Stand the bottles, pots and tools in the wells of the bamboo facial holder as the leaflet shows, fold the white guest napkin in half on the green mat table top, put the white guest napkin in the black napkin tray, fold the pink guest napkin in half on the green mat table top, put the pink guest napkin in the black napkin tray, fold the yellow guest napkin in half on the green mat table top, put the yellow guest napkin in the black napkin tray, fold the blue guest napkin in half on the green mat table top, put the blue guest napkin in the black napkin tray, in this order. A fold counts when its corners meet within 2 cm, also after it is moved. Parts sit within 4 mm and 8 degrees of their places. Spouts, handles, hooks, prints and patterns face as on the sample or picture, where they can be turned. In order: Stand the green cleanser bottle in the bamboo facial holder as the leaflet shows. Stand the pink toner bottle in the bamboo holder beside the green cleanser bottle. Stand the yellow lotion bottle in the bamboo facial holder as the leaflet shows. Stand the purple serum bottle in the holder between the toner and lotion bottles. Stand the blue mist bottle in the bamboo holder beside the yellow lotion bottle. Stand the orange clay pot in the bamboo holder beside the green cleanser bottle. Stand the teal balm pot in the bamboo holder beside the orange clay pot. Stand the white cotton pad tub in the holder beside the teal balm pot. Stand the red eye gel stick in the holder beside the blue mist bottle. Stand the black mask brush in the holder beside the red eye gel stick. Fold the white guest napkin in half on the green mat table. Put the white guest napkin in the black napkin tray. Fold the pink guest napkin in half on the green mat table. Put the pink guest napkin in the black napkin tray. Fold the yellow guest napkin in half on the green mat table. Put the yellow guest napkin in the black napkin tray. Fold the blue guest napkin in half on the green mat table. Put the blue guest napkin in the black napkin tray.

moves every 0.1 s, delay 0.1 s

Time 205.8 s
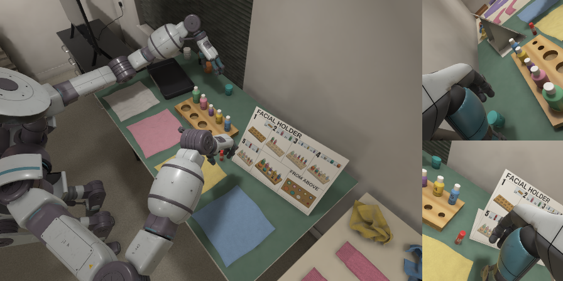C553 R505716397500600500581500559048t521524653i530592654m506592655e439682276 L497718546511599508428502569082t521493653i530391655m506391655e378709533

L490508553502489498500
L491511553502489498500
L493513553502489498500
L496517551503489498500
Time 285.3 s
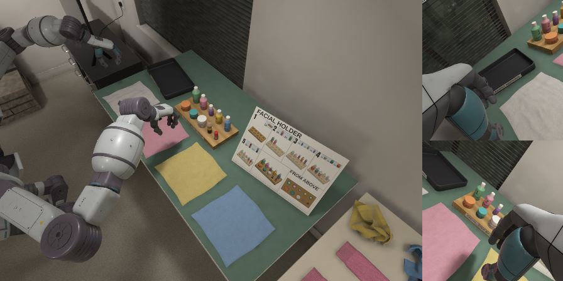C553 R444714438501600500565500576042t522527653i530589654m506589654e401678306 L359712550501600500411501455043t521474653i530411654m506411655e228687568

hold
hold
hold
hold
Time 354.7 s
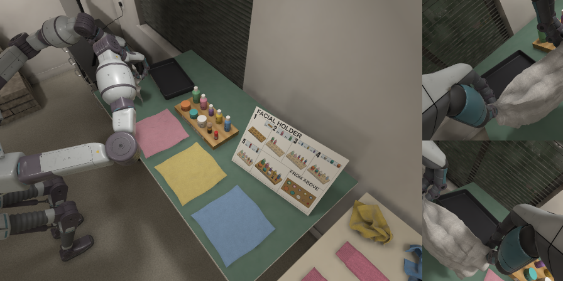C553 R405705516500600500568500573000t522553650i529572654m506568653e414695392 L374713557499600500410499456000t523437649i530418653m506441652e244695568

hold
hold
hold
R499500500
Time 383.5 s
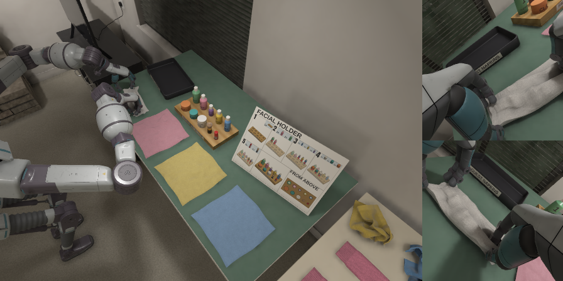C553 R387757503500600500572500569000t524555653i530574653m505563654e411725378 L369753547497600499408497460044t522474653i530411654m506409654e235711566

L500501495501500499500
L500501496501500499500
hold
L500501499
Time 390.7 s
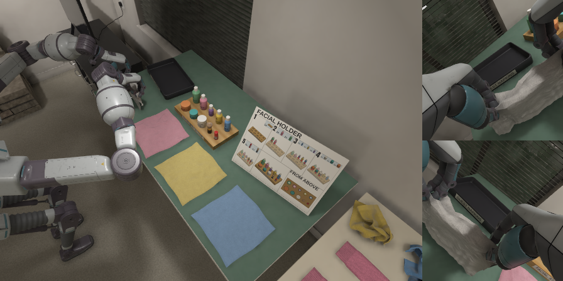C553 R398730514506600504570493571000t524555652i530574653m506562654e413712387 L372731552504600503410505457000t523445652i531427653m506433654e237705567

R510479510502499498500e500486507 L505478509502498498500
R510480509502499498500 L505480508501499498500
R509484507 L504483506
R506488505501499499500 L503488505501499499500
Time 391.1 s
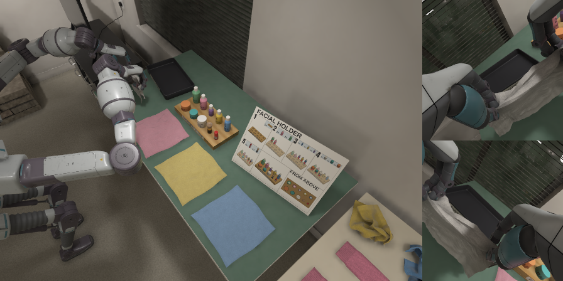C553 R402722517508600506568490572000t524555652i530574653m506562654e413707389 L374723555507600505411508456000t523445652i531427653m506433654e239702567

R504494503 L502494504
L501498502
hold
R501500499
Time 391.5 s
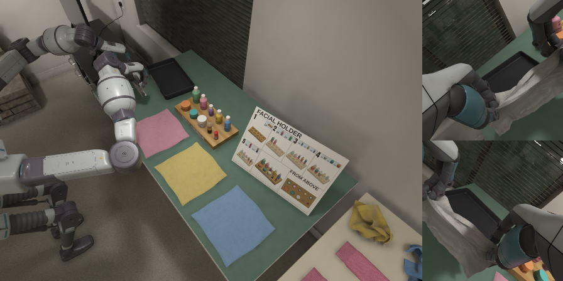C553 R403720518508599507568489573000t524555652i530574653m506562654e413706390 L375721556507600506411509455000t523445652i531427653m506433654e240702567

hold
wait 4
R504502502500501499500 L503503503500500499500
R509504506501501498500 L507505506501500499500
R514506510502500498500 L511509509502500498500
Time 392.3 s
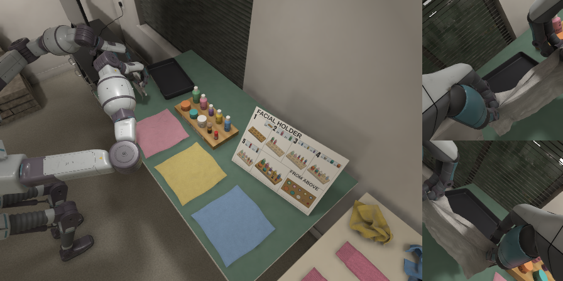C553 R404720520510599507568488572000t524555652i530574653m506562654e413706390 L376722557508599506411510455000t523445652i531427653m506433654e240702567

R517508512502500498500 L514510511502500498500
R518508513502500497500e499501503 L516511512502500497500
R517509513502500497500 L516510513502500497500
R514512511503500496500 L514513511502500497500
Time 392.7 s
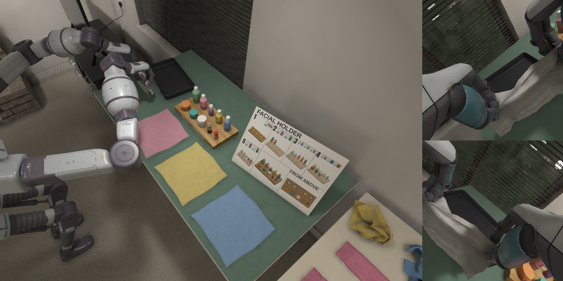C553 R411723525513599509568484572000t524555652i530574653m506562654e413707392 L383725561512599509411514456000t523445652i531427653m506433654e243705567

R510517507503501496500 L512516509502500497500e503507499
R503522501503501496500 L506520505503500496500e494506500
R496523496504500496500 L500521501503500496500e488508500
R489520492503500496500 L493521496503500496500e485512499
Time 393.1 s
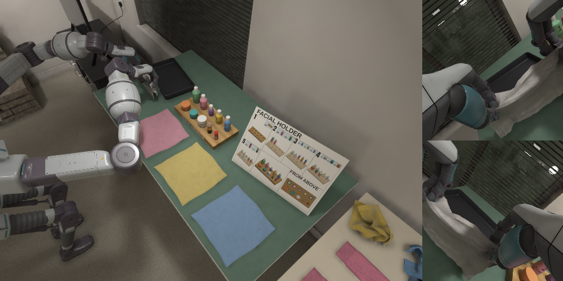C553 R413731526518597513567478571000t524555652i530574653m506562654e412712390 L386733563516598512412519456000t523445652i531427653m506433654e242708567

R486515489502500497500 L490519492503500496500
R484513487 L487516490
R483510486501500499500 L485513489501500499500
R482509486e501505491 L484509488501500499500
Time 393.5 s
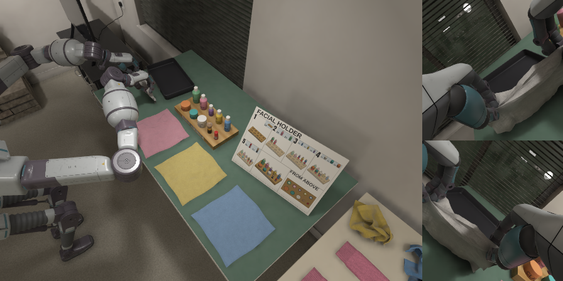C553 R408735522521597515566474570000t524555652i530574653m506562654e412716387 L382739560520597514413524457000t523445652i531427653m506433654e237711566

R482509486e501503491 L483509487
R483510487500500500500 L483509488
R483512487 L484511488500500500500
R484514488 L484513489
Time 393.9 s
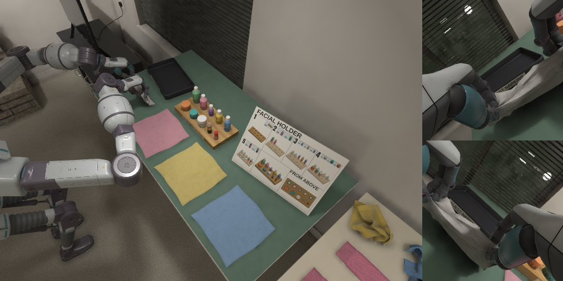C553 R400740516522596516566473570000t524555652i530574653m506562654e412719382 L374743555521597515413525457000t523445652i531427653m506433654e229713566

R485515488 L485513489
R485514488 L485513489
R485515488e499507493 L486514489e487500499
R485515488e500506493 L486514489
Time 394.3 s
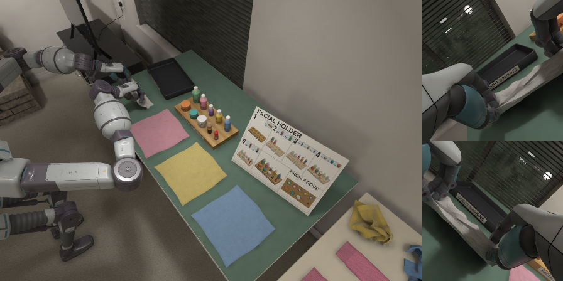C553 R394745512522596516566473570000t524555652i530574653m506562654e412723380 L369747551521597515413526457000t523445652i531427653m506433654e225714565

R485514488 L486514489
R484514488499500501500 L485514489
R485513489498500502500 L486512489499500502500
R486512489498500502500 L487511491498500503500
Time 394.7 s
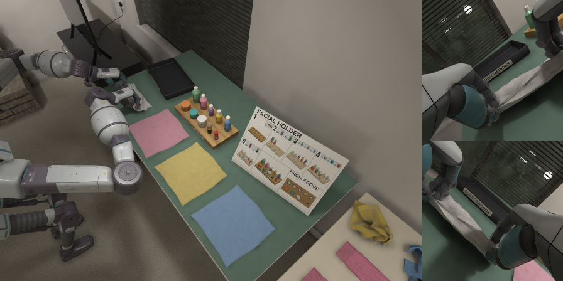C553 R387752507521597515566475570000t524555652i530574653m506562654e411727377 L362754546520597515413525457000t523445652i531427653m506433654e219715565

R488510490498500502500 L489510492498500503500
R490508492498500502500 L491508493498500502500
R492506494e500500499 L493506495499500502500
R496503497499500501500 L496503497
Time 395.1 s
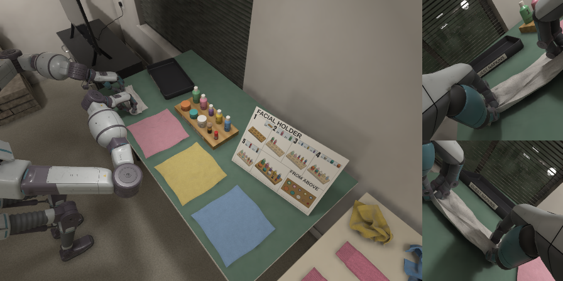C553 R383755504519597513567477571000t524555652i530574653m506562654e410729377 L359757543518598513413521456000t523445652i531427653m506433654e217716564

hold
hold
hold
R499499499499500502500 L498499499499500501500
R498499498498500503500t500518492i500491497m501495497 L496499498498500502500t501482492i499510496m500506497
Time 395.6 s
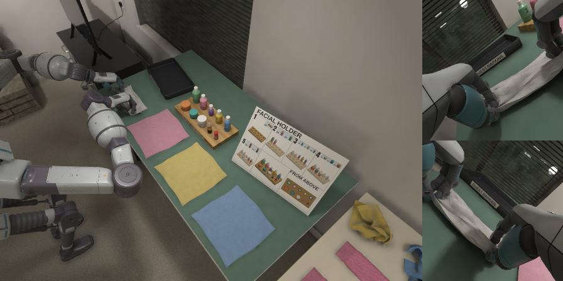C553 R382755503518598513567478571000t524555652i530574653m506562654e411728377 L358757542517598513412520456000t523445652i531427653m506433654e217716564

R498498498498500503500t499497498i500502500m500510500 L496498498497500503500t499503498i499498499m500493499
R498499498498500503500t497477501i500512502m500519501 L496499498498500503500t498523501i499487501m500482500
R499499498498500503500t497472501i500514501m500525501 L496499498498500503500t498528501i499485501m500480500
R498500498498500503500t498474501i500512501 L496500498498500503500t499525502i500487502m500484501
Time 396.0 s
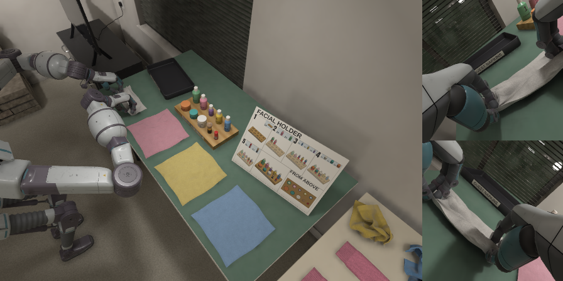C553 R381755503514598510568483571002t523551651i530577653m506570654e411728377 L356757542513599510412516456003t522449651i530424653m506426653e217715564

R498499498498500502500t499488500i500505500m500510500 L497499498498500503500t500512501m500493501
R497499498498500502500t500497500m500503500 L496499497498500503500t500503500i500499500
R498499498498500503500 L496499497498500503500
R498500498498500503500 L496499498497500503500m500501500
